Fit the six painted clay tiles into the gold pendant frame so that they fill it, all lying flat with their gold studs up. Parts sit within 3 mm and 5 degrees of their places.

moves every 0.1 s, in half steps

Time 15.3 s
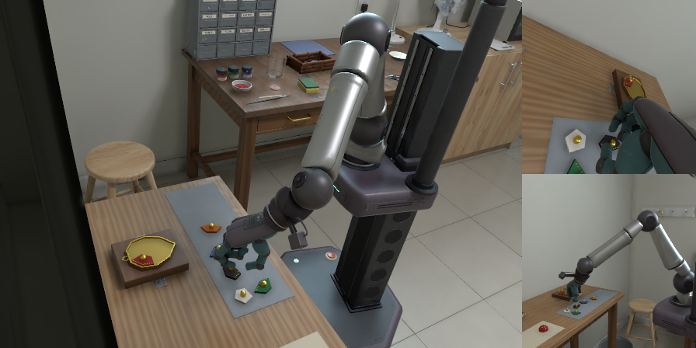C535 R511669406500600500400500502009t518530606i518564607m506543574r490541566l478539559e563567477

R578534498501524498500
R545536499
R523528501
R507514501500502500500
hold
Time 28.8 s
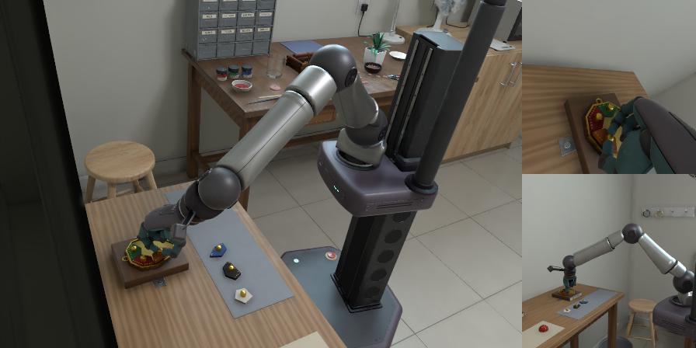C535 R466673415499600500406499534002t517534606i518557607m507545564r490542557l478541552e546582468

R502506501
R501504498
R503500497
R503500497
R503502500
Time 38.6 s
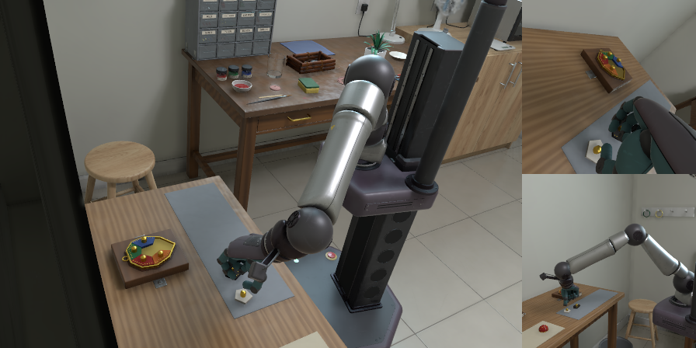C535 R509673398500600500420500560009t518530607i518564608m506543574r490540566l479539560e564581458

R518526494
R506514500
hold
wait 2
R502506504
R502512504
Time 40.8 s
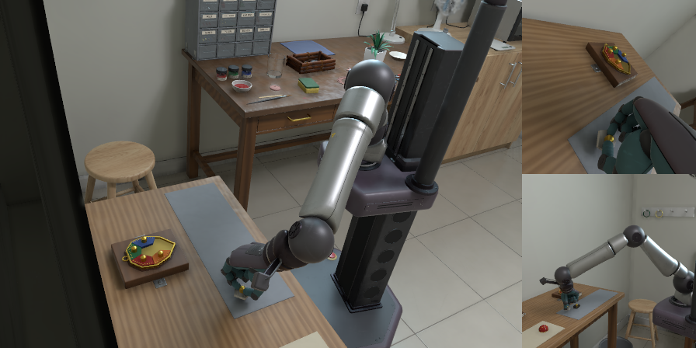C535 R509676398500600500418500557001t518534606i519557608m506543567r491540560l479540555e564582457

R425444531500440500500t500503499i500496498m500501498r500501498l500501498
R404460540500424500500
R393476543500414500500
R389488545499410502500m500500499r499502499l500501499
R389494545499408502500
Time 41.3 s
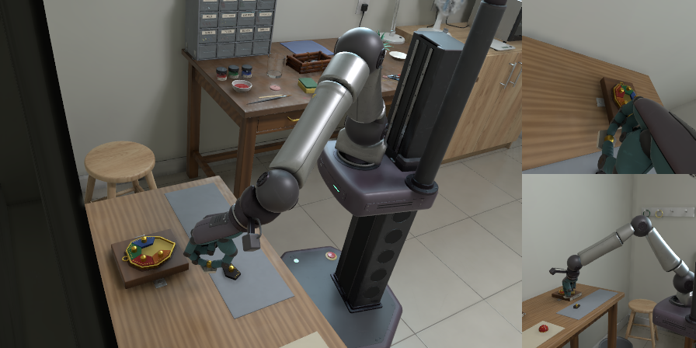C535 R489668406500600500400500506001t517534606i518557608m506544565r490541558l479541553e557572472

R389498545497406500500
R389500545497408500500e387510606
R391500542497412500500
R398498540499420502500
R419500531496438502500
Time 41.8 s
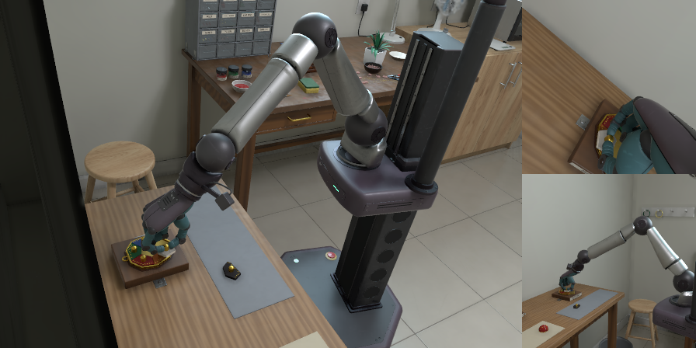C535 R466669414501600501418501443001t517534606i518557608m506544564r490542557l478541552e535574494

R444506523496458502500
R473512514497476500500
R491512505
hold
R502502501
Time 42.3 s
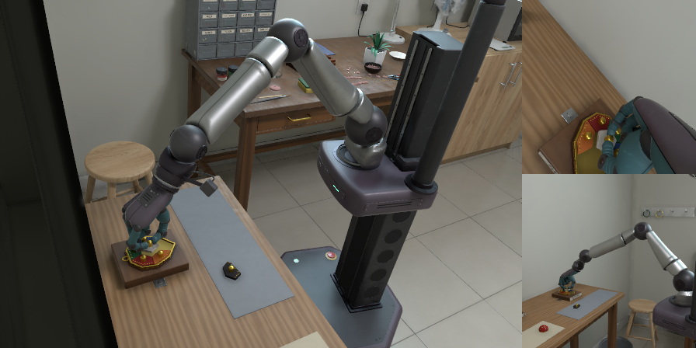C535 R459671417500600500431500428001t517534606i518557608m506544564r490542557l478541552e524581504

hold
hold
R500504503499502502500
R502508501
R502510501
R502510501
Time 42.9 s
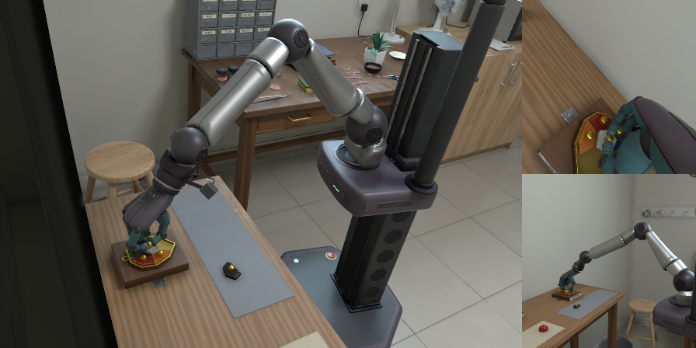C535 R459672417499600499430499429001t517534606i518557608m506544564r490542557l478541552e524581503

R502508501
R502506501
hold
R500502503
R500502503
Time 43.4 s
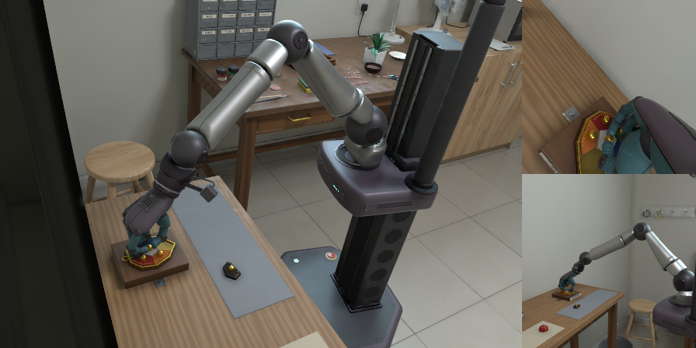C535 R459674417500600499430499429001t517534606i518557608m506544564r490542557l478541552e524582502

R500502503
hold
hold
hold
Rt501502499
Rt500501500i500499500
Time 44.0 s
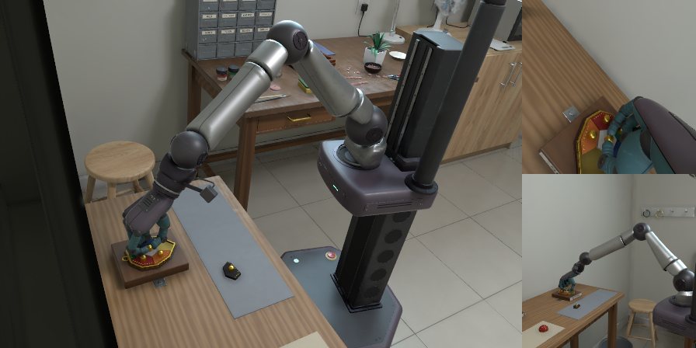C535 R459674417499600499430499429002t518534606i519557608m506544564r490542557l478541552e524582502

R500498503t500499500i500501500
Rt500496501i500503500
R500492503t500494501i500505500
R502486501
R502476501t499497500i499503500
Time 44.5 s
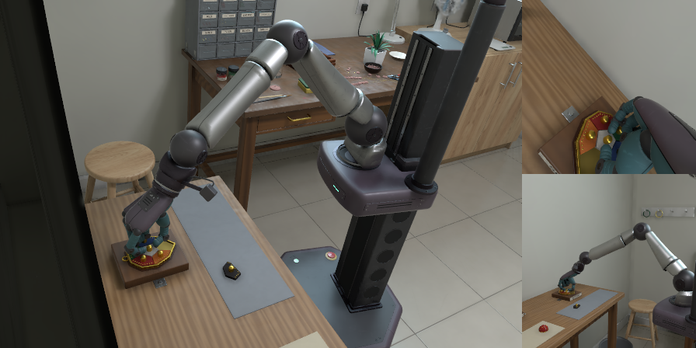C535 R459673417500600499430499429009t518528607i518561608m506544564r490542557l478541552e524582502

R504468501t500501499i499503500m500499504r500499504l500499502
R514472502500492500500t500502499m500500506l501497503
R533480499500482500500m500499507l501498504
R566490496500462500500m500500505r500500502l501498503
R597496493500442500500r500500502l500500502
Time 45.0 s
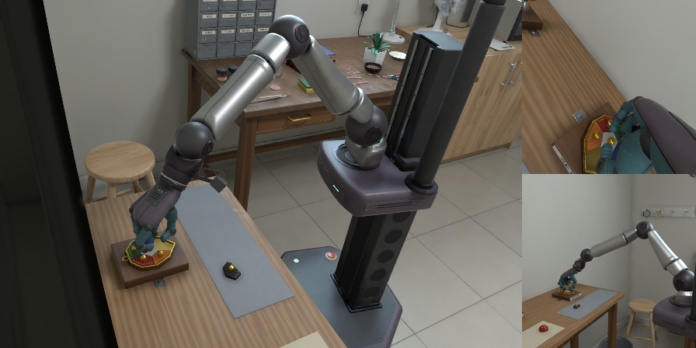C535 R466669416499600500440499420009t517530606i518564608m506543572r490541562l479538556e525580506

R626498491500426500500m500500502r500500502l500500502
R638498488501418498500m500500502r500500502e459540573
R642500486501414498500r500500502l500500502e456550562
R637506487500418497500m500501501r500500502
R614520492498430499500
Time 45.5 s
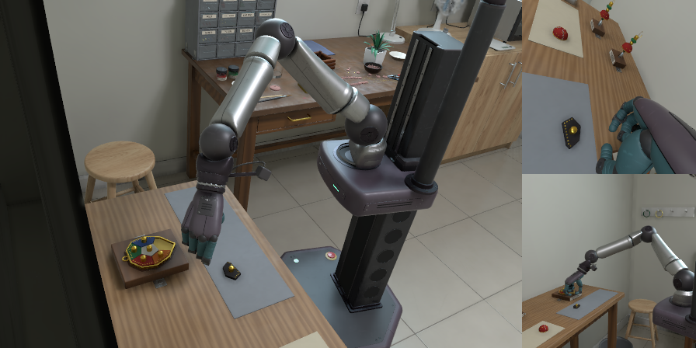C535 R494670413500600500495500400009t517530606i518564608m506543574r490541565l478539559e518587520

R587534492498448499500r500499501
R552536497498468499500
R527528499
hold
hold
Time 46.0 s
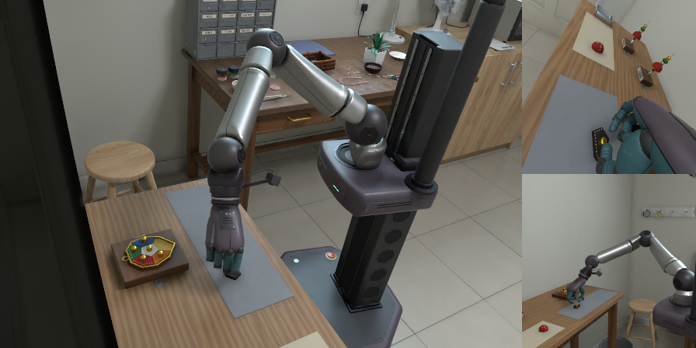C535 R503675412500600500514500401009t517530606i518564608m506544574r490540566l478539559e513594521

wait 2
R500506503
R500514503
R500520503
R502522501t500505500i501495500
R502518501
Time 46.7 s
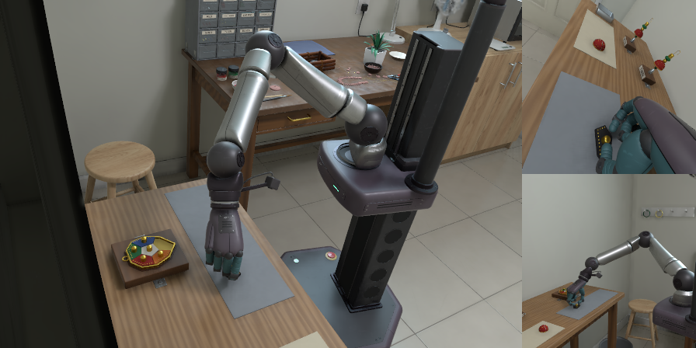C535 R503678412500600500514500401008t518531606i518564608m506544574r490540566l478539559e512595520

R502512501i501495500
Ri500495500
Rt500499500i500495500
Rt500498499i500499499
Rt500501498i500499498m500500498r500500498l501501499
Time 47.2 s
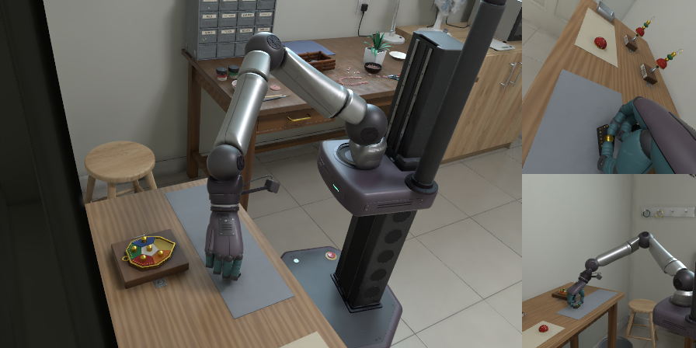C535 R503680412500600499514499401003t517533606i518557608m506544574r490540566l478539559e512596520

Rt500503498i500499499m500500497r500500497l501501497
Rt500504499i500497500m500500497r500500497
Rm500500497r500500497l500500498
R502496501m500500497r500500497l500500498
R502490501t501504499i501497499m500500497l500500498
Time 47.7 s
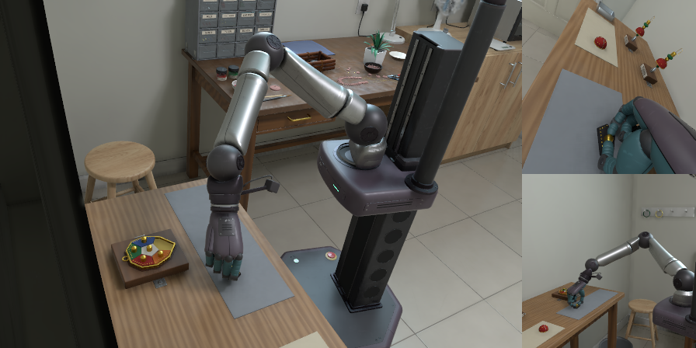C535 R503680412500600500514499401001t517534606i518557608m506544570r490540562l479540556e512596520

R495476503502498501500m500500497r500500497l501501498
R482458506500494500500
R457444514500486500500i500496498m500500497r500501498l500501498
R425442521500476500500
R396452527500466500500
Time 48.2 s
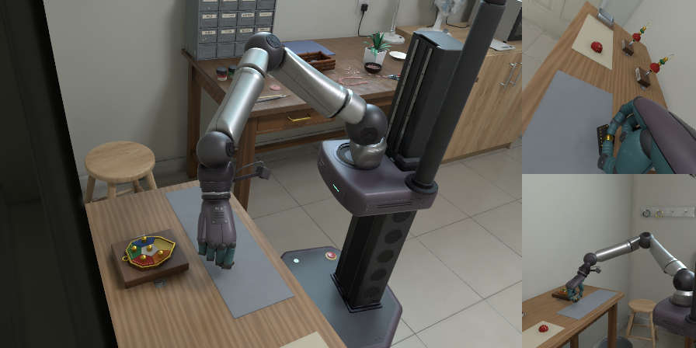C535 R499673413500600500519500402001t518534606i519557608m506544566r490540559l479541553e511597522

R378470530498460499500t500504498m500501499r500501499
R374486532498458499500
R376494532498458499500e473584446
R397502529500466500500e480570436
R427510522500474500500
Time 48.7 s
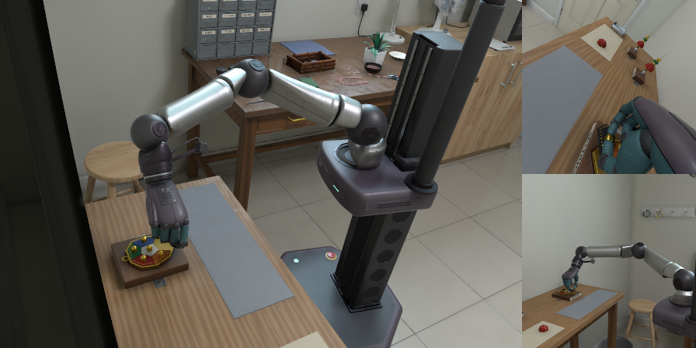C535 R473668419501600499547499412001t518535606i518557608m506545564r490541558l478541552e504614515

R457514514
R481514507500492500500
R493510505
hold
hold
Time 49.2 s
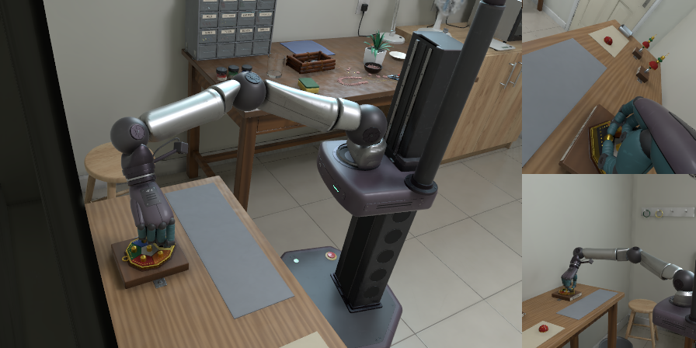C535 R465671422501600499555498416001t518535606i518557608m506545564r490542558l478541552e504619510

hold
R502502501502500501500
R502506501
R502510501
R502510501502500501500
R502510501
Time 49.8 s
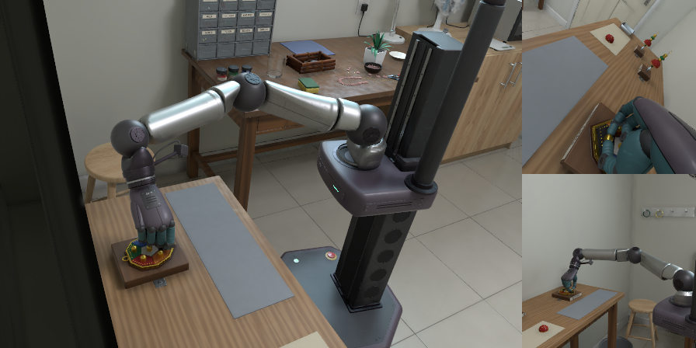C535 R465672422501600500555499416001t518535606i518557608m506545564r490542558l478541552e504619510

R502510501
hold
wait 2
Rt500502499i500498499
Rt500501500i500499500
R503498503t500498500i500502500
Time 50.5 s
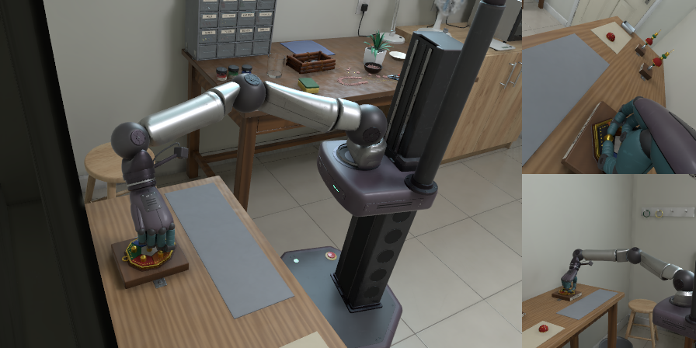C535 R465674422501600500555500416002t517534606i518557607m506545564r490542558l478541552e504620510

Rt500495501i499504500
R502490501t500495501i499505500
R500480503t500497500
R503460503t500500499i500503500m500500502r500500501l500500501
R506444505t499496499i499507500m500499505r500498503l500500503
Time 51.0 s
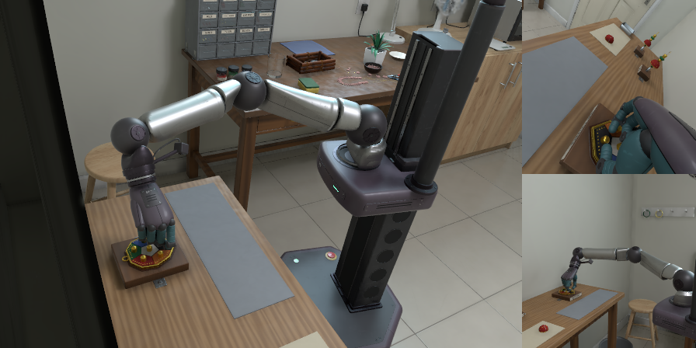C535 R465670422500600500555500416010t517529606i518563607m506545566r490541558l478541553e504618510

R522432511t498489500i498514500m500499507r500499506l500499503
R541426519l500499503
R574428531t499493501i499507500m500500504r500500504e513446571
R599432541t500497500m500500503l500500502
R609452545r500500502
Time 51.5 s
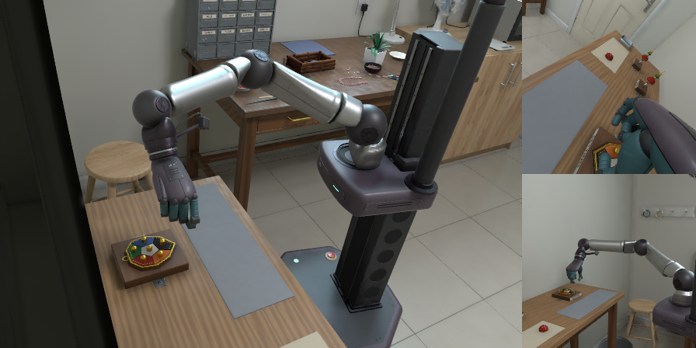C535 R475657426500600500555500416027t516518607i516576608m506544573r490540564l478540557e507607520

R603470542l500500502
R575488532l501499502
R546494520
R521498510
hold
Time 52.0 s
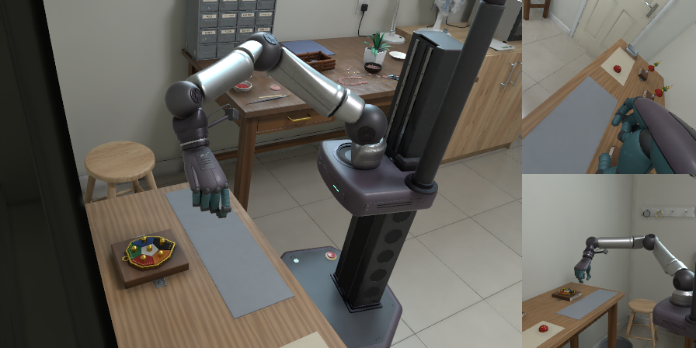C535 R490653432500600500555500416027t516517606i516576608m506544574r490540566l479539559e511600532

hold
hold
hold
hold
hold
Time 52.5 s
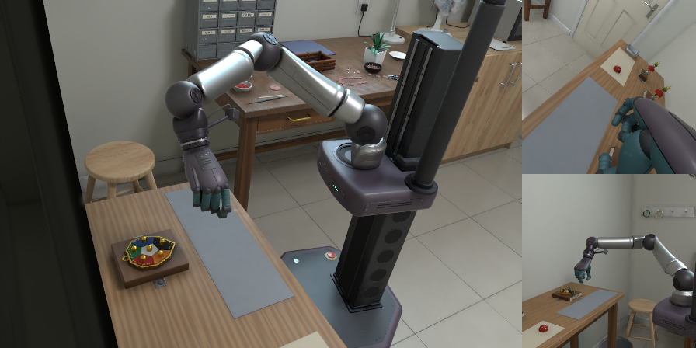C535 R490653432500600500555500416027t516517606i516576608m506544574r490540566l479539559e511600532

hold
hold
hold
hold
hold
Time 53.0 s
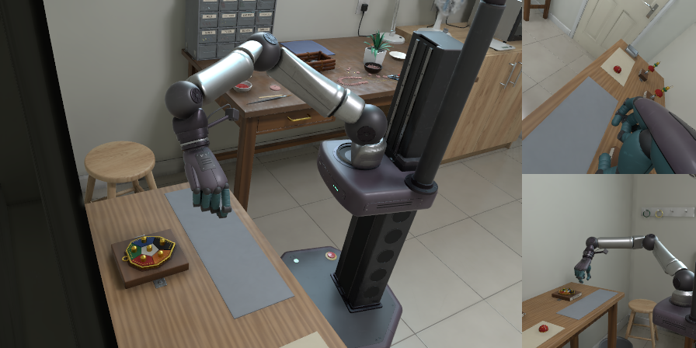C535 R490653432500600500555500416027t516517606i516576608m506544574r490540566l479539559e511600532

done
